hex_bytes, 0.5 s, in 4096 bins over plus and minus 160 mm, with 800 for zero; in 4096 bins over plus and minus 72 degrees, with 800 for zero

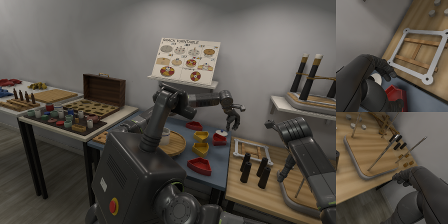R 477 401 486, 0 100 0, 97 0 23, 96, tips 15 -12 123, 21 106 124, 4 106 125, -13 107 122, -28 104 102. L 421 451 949, -3 100 -2, -83 -4 -56, 44, tips 15 -17 124, 24 -76 125, 7 -77 125, -10 -40 66, -21 -39 60. Base. Camera 594, 3 37 93, 100 -8 0

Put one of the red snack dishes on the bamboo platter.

8008008008008008000008008008008008008008008008008008008008008008006F874D8817FF7FF7D1898800800800800800800800800800800800800800800800800800800
